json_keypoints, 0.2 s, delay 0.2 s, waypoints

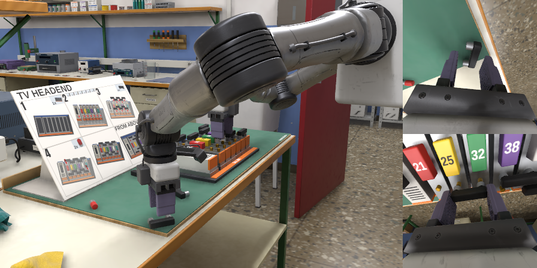R 432 20 117, 1 0 -100, 1 -100 0, 54. L 378 437 55, -1 0 -100, -79 62 1, 39. Base. Camera -74 1098 417, 46 -85 -25, -88 -47 -1
{"right": {"points": [431.8, 20.0, 237.5, 432.2, 56.6, 117.4, 432.7, -17.0, 117.5]}, "left": {"points": [378.8, 437.2, 174.7, 354.6, 455.5, 54.9, 401.1, 419.0, 54.5]}, "base": [0.0, 0.0, 0.000]}

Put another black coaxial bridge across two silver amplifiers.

{"right": {"points": [433.5, 18.3, 236.6, 433.2, 50.4, 116.7, 433.4, -13.2, 116.5]}, "left": {"points": [377.2, 440.9, 170.7, 353.8, 459.7, 50.8, 399.8, 422.6, 50.6]}, "base": [-0.1, 0.2, 0.000]}
